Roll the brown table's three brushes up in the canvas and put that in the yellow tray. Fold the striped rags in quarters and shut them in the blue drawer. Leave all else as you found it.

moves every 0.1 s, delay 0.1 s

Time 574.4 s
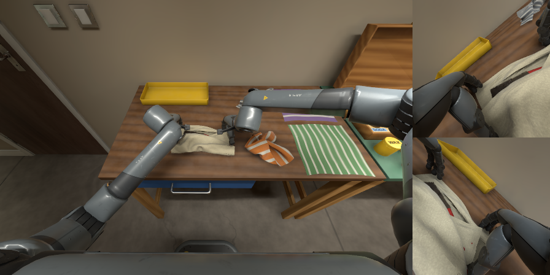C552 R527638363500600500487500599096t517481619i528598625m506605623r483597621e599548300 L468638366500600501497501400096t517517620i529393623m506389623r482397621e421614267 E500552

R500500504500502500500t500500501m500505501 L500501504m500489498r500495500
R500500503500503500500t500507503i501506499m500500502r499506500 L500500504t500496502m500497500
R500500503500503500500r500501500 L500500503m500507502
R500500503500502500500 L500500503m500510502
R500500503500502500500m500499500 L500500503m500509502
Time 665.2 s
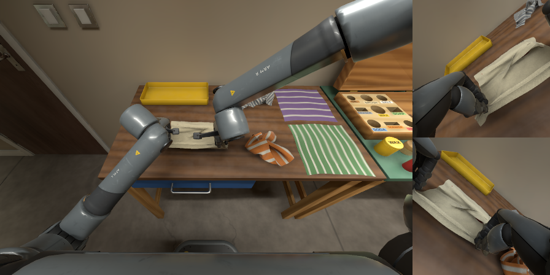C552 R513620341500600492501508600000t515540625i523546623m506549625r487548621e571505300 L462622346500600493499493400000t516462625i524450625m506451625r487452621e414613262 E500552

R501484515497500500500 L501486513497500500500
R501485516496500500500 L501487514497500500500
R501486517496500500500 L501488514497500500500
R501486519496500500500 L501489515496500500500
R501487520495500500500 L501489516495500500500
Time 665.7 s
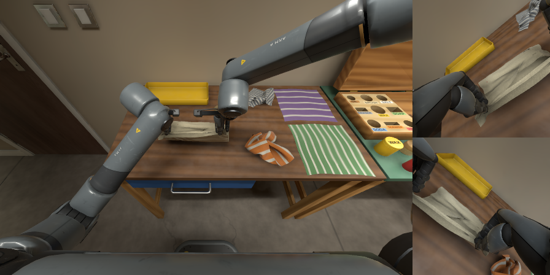C552 R514611350500599486501514599000t515540625i523546623m506549625r487548621e575506299 L463615353500599487499487401000t516462625i524450625m506451625r487452621e418610274 E500552

R501490521495500500500 L501491517495500500500
R501492521495500500500 L501493517496500500500
R501494521496500500500 L501494517496500500500
R501496522497500500500 L501495518496500500500
R502497523496500500500 L502496518497500500500
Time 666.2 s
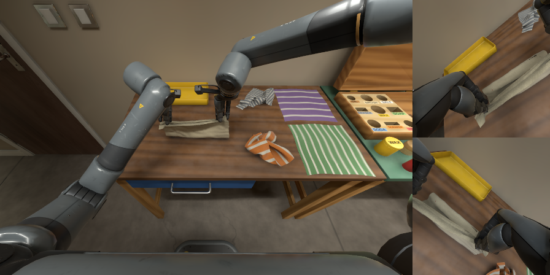C552 R514606361500597477501523597000t515540625i523546623m506549625r487548621e577512302 L463611362500597478499478403000t516462625i524450625m506451625r487452621e422604285 E500552

R501498523496500500500 L502498519497500500500
R501501523497500500500 L502499519497500500500
R501503523497500500500 L502501518497500500500
R501505522496500500500e489515510 L501503518496501500500
R501507522496500500500 L501505518496501500500
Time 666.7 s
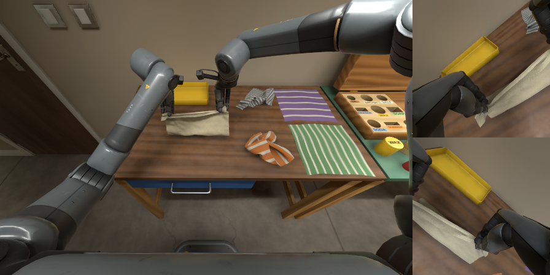C552 R515606374500595470501530595000t515540625i523546623m506549625r487548621e573520307 L464611372500596471499471404000t516462625i524450625m506451625r487452621e427597294 E500552

R501510521497500500500 L502507518497500500500
R501512519497500500500 L502509517497500500500
R501513517497500500500 L501510515497500500500
R501514516496500500500 L501511513496500500500
R501517514496500500500 L501513512496500500500
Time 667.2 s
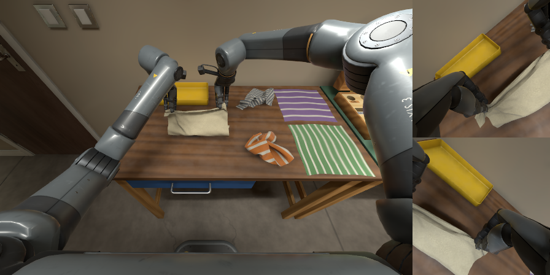C552 R516613384500593463501537593000t515540624i523546623m506549625r487548621e566533312 L465616382499593464499464407000t516462625i524450625m506450626r487452621e431592300 E500552

R501519512497501500500 L501514511497500500500
R501517509498501500500 L501513507497500500500
R500511505499500500500 L501509504498500500500
R500505502 L501504502
R500501500500500500500 L500501500
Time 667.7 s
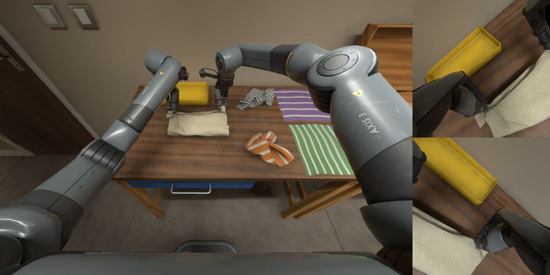C552 R517621389500591458501542591000t515541624i523546623m506550626r487548621e560542314 L465622386499591458499458409000t516461625i524449625m506450626r487452621e435589302 E500552

hold
hold
hold
hold
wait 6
R500501502 L500501501
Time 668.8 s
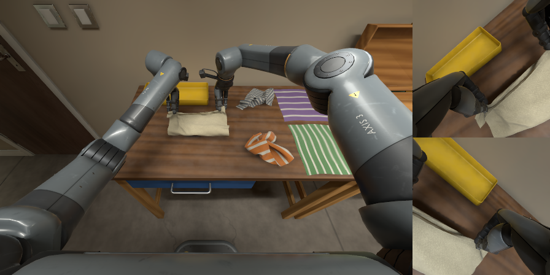C552 R517621389500591458501542591000t514541624i523546623m506550626r487548621e560542314 L465622386499591459499459409000t516462625i524449625m506450626r487452621e435589302 E500552

R500503505501500500500 L501503502
R500505506503500500500 L501505504
R501507507503500500500 L501506504
R501508508503500500500 L501507504
R500508507503500500500 L500507503
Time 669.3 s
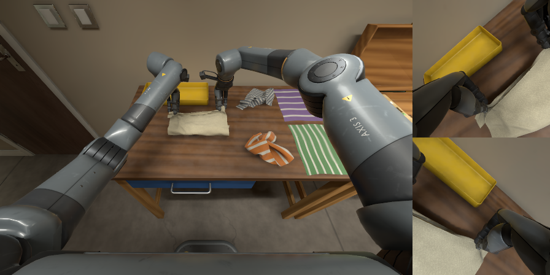C552 R517624393500592462501538592000t514541624i523546623m506550626r487548621e558545315 L466625388499591458499458409000t516461625i524449625m506450626r487452621e436588303 E500552

R500508506503500500500 L500507502
R500509505503500500500 L500507502
R500507504 L500506502
R500505503502500500500 L500504501
hold
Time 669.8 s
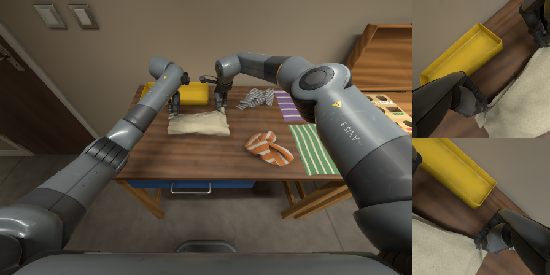C552 R517628396500594466501534594000t514541624i523546623m506550626r487548621e557548315 L465628389499591458499458409000t516462625i524449625m506450626r487452621e437588303 E500552

hold
hold
hold
L500500500
hold
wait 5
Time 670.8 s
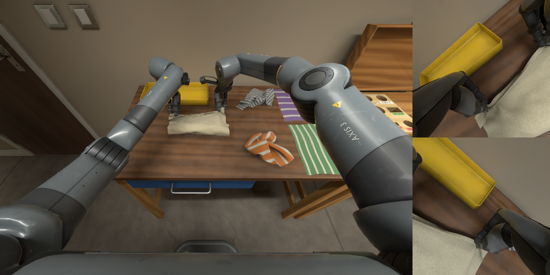C552 R517628396500594466501534594000t514542624i523546623m506551626r487548621e557548315 L465628389499591459499459409000t516462625i524449625m506450626r487452621e437588303 E500552

Ri499486493
hold
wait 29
R500500500t506528487i499488494m500489494 L500500501t505469486i499517493m500510495r500499500
R500501502t505515493i500498498m500497496r499506500 L500501502t503482492i499507497m500501497r499494501
R500502503t503496498i501512501m500510500r499516502 L501501503t502500497i501492500m500491498r499488500
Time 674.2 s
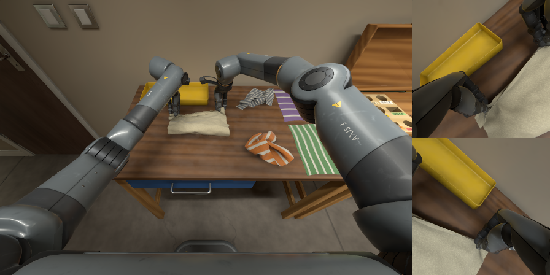C552 R517628396500594466501534594000t514542624i523546623m506552626r487548621e557549315 L465629389499591459499459409000t516462625i524450625m506450626r487452621e437588303 E500552

R500502503t503488500i502517502m500509498r499512500 L500502503t501510499i501486500m500488500r499485500
R500501504t503484501i501516501m500512499 L500502503t501512500i501485499m500487500
R500501504t501489501m500507499r499505499 L500502504r499493500
R499503503501500500500 L500503504502500500500t500504500i500497500m500496500
R500504503503500500500t500499500 L500505504504500500500r500499500
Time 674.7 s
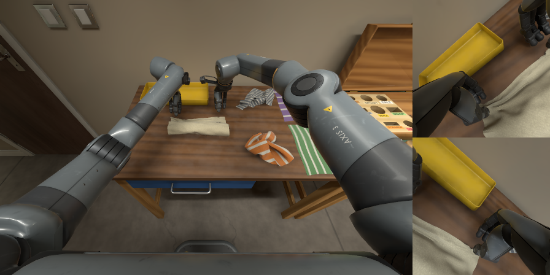C552 R517629398500594466501534594020t517528623i525564624m506565624r486563621e554552314 L466630391499591459499459409021t517472624i525434624m506435624r486435621e438587304 E500552

R500506504506500500500 L499507506506500500500t500499500
R500507506507500500500 L500507508508500500500
R500507507507500500500 L500507508509499500500
R500506507508500500500t500501500 L500505507509499500500
R500505507508500500500 L499504507510500500500
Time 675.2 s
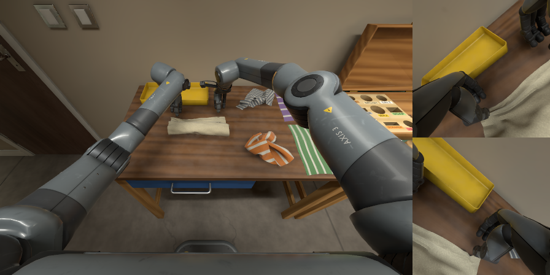C552 R517633402500597477501523597021t516528623i525565624m506566624r486565621e556552315 L466633396500596471499471404020t517471624i525435625m506435625r486435621e436591301 E500552

R500504507508500500500 L499504507510500500500
R501502507508500500500 L499503508509500500500
R501500507508500500500 L499500509509500500500
R502497507508500500500 L499497509509500500500
R503494506508499500500 L498495508508500500500
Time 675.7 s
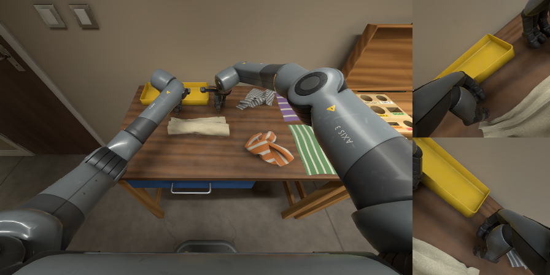C552 R517634406500600492501508600020t517529623i525565624m506566624r486565621e557549315 L465635401500599488499488401020t517471624i525435625m506435625r486435621e434594298 E500552

R502493505506499500500 L498494506506500500500
R501494503504500500500 L498495504504500500500
L499498503
L499500501501500500500
hold
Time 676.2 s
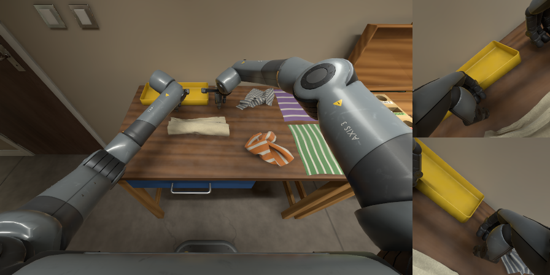C552 R518632408500600500501500600020t517529623i525565624m506566624r486565621e558546315 L464632404500600497499497400020t517471624i525435625m506435625r486435621e433595297 E500552

R500499500
hold
hold
R501494498t500494500i501506500m500505500r499506500 L500494499t500506500i501495500m500495500r499494500
R503488497t500488500i501512500m500511500r499510500 L499488498501500500500t500512500i501489500m500489500r499490500
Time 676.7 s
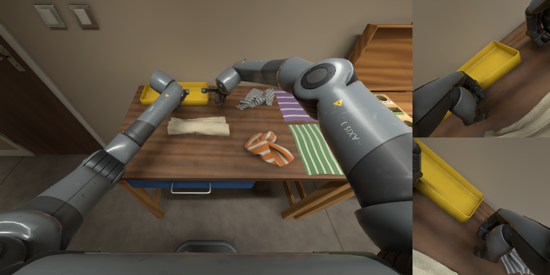C552 R518632408500600500501500600020t517529623i525565624m506566624r486565621e559545315 L464632404499600497499497400021t517471624i525435625m506434625r486435621e433595297 E500552

R504483493t500484500i502516500m500514500r499515500 L498484495502500500500t500516500i501484500m500486500r499486500
R504482489t500482500i502517500m500515500r499512500 L497482492503500500500t500517500i502483500m500485500r499487501
R503482486t500482500i502517500m500517500r498517500e507472496 L497482490t500518500i502483500m500483500r499485501
R503485483t500483500i501514500m500517500r499516500 L497485488t500517500i501485500m500482500r499484500
R504487480i501510500r499514500 L497486485i501490500m500488500r499486499e488503493
